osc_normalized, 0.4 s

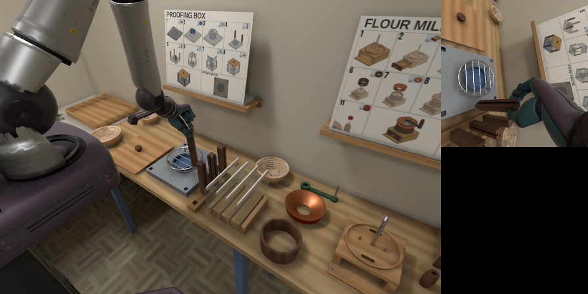R 477 51 248, 28 -33 -90, 75 66 -1, 18, tips 15 32 124, 23 65 125, 6 65 125, -10 42 56, -22 41 51. Base. Camera -16 -493 702, 63 51 -59, 59 -80 -6

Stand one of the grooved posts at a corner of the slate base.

[0.298, -0.023, 0.000, 0.011, -0.002, 0.448, 0.94, 0.000, 0.000, 0.000, 0.000, 0.000, 0.000, 0.000, 0.000, 0.000, 0.000, 0.000, 0.000, 0.000, 0.000, 0.000, 0.000, 0.000, 0.000]
